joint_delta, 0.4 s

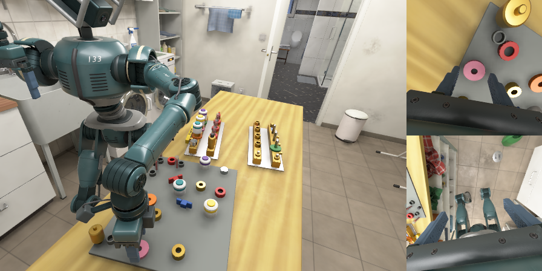R joints 122 27 -87 106 -57 98 -98, 347 -63 1152, 0 0 -100, 0 -100 0, 110. L joints 93 38 -107 58 -81 79 -66, 592 333 900, 0 1 -100, -100 -10 -1, 57. Torso joints 380. Base. Camera 870 473 1383, -85 -1 -52, -5 100 6

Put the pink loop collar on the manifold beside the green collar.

L482497499493496483498500 B500500500
